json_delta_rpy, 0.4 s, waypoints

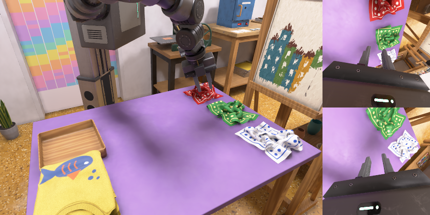R 525 -223 1003, 29 23 -93, 91 23 34, 32. L 467 -38 1004, 39 -8 -92, 88 35 34, 32. Base. Camera 586 -937 1335, -27 81 -52, 95 31 0

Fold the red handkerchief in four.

{"right": {"position": {"x": 3.8, "y": 0.2, "z": -2.6}, "rotation": {"roll": 0.2, "pitch": -0.1, "yaw": -0.1}}, "left": {"position": {"x": 4.0, "y": -0.4, "z": -2.2}, "rotation": {"roll": 0.1, "pitch": -0.2, "yaw": 0.1}}, "base": {"forward": 87.4, "left": -1.6, "turn_left": -2.1}}
